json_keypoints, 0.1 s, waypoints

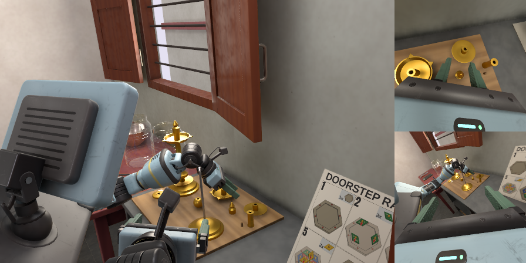R 405 -57 361, 20 94 -28, 96 -24 -11, 110. L 629 483 91, 66 -7 -75, -9 -100 1, 41. Base. Camera 420 -587 718, 9 94 -34, 99 -12 -9
{"right": {"points": [380.3, -169.3, 394.0, 342.1, -40.9, 368.2, 467.4, -72.3, 353.7]}, "left": {"points": [549.1, 490.7, 180.2, 625.8, 452.3, 90.8, 631.3, 513.4, 90.3]}, "base": [0.0, 0.0, 0.000]}

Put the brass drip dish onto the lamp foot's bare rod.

{"right": {"points": [380.5, -169.5, 393.9, 342.2, -41.0, 368.2, 467.5, -72.4, 353.7]}, "left": {"points": [595.1, 472.5, 172.1, 671.9, 434.5, 82.7, 677.4, 495.6, 82.4]}, "base": [0.6, 0.1, 0.000]}
